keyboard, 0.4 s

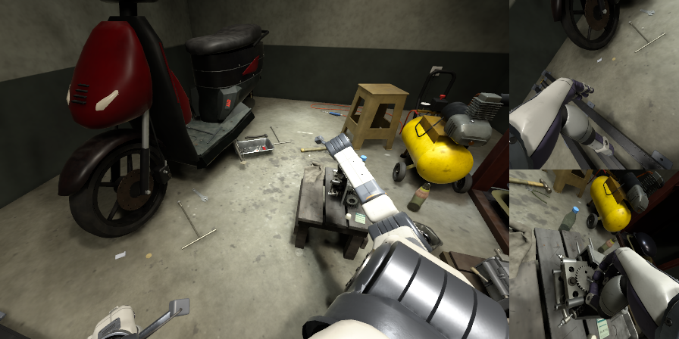R 372 540 691, 8 100 5, 83 -9 55, 0, tips 17 36 105, 19 56 108, 7 44 64, -10 41 58, -22 41 53. L -238 541 144, 0 100 0, 69 0 -72, 96, tips 15 12 123, 21 -106 124, 4 -106 125, -13 -107 122, -28 -104 102. Base. Camera 887, 0 59 81, 100 0 0

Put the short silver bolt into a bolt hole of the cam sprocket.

R> d5 r2 s1 k6 q9 l5
